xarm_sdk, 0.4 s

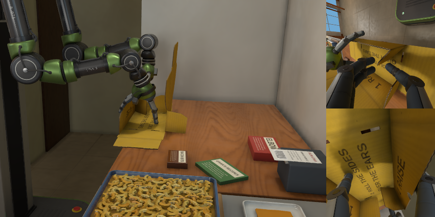R 482 -42 38, -20 37 -91, -96 10 26, 126, tips 0 -73 147, 12 71 147, -12 74 146. L 483 98 86, -1 -66 -75, 3 75 -66, 22, tips 0 19 145, 12 -21 147, -12 -18 146. Base. Camera 690 -1322 419, -9 96 -26, 99 10 3
right.set_servo_cartesian([482.4, -41.6, 37.8, 164.1, 19.4, -101.5])
right.set_gripper_position(850)
right.move_thumb(0.0, -73.0, 146.6)
right.move_index(11.5, 71.4, 147.3)
right.move_middle(-11.5, 74.2, 146.3)
left.set_servo_cartesian([482.6, 97.5, 85.7, -138.5, 0.5, 178.1])
left.set_gripper_position(148)
left.move_thumb(0.0, 19.4, 145.5)
left.move_index(11.5, -20.9, 147.4)
left.move_middle(-11.5, -18.4, 146.5)
base.move(0.0, 0.0, 0.0)

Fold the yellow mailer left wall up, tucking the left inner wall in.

right.set_servo_cartesian([476.1, -40.7, 25.7, 160.6, 18.7, -102.8])
right.set_gripper_position(773)
right.move_thumb(0.0, -64.5, 149.5)
right.move_index(11.5, 69.8, 148.2)
right.move_middle(-11.5, 74.3, 146.7)
left.set_servo_cartesian([481.2, 141.5, 108.7, -129.6, 7.5, 187.0])
left.set_gripper_position(144)
left.move_thumb(0.0, 19.6, 145.6)
left.move_index(11.5, -19.4, 146.8)
left.move_middle(-11.5, -18.3, 146.9)
